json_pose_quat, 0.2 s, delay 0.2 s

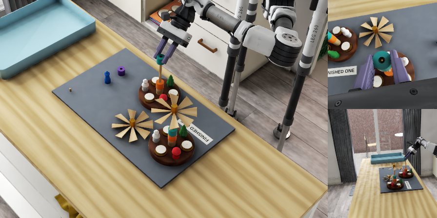R 623 -321 203, 67 -24 -70, -34 -94 0, 27. Base. Camera 1879 129 1400, -64 -22 -74, -36 93 3
{"arm": {"position": [0.623, -0.321, 0.203], "rotation": [0.068, 0.909, -0.156, 0.380], "gripper": 0.027}, "base": [0.000, 0.000, 0.000]}

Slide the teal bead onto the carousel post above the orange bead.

{"arm": {"position": [0.623, -0.321, 0.139], "gripper": 0.023}}
